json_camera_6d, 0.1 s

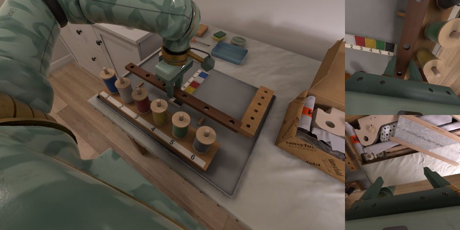R 583 79 114, 0 54 84, 81 50 -32, 110. L 5 -81 450, -2 53 85, -62 66 -43, 31. Base. Head 36 57. Camera 462, 0 -54 -84
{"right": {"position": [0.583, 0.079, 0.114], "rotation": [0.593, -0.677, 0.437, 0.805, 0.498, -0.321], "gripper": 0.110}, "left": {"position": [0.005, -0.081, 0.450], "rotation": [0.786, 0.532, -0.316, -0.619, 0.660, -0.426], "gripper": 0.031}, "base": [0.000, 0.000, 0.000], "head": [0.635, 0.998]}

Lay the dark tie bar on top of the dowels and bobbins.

{"right": {"position": [0.583, 0.079, 0.114], "rotation": [0.593, -0.677, 0.436, 0.805, 0.498, -0.322], "gripper": 0.110}, "left": {"position": [-0.029, -0.097, 0.418], "rotation": [0.785, 0.540, -0.304, -0.618, 0.654, -0.435], "gripper": 0.000}, "base": [0.000, 0.000, 0.000], "head": [0.635, 0.997]}
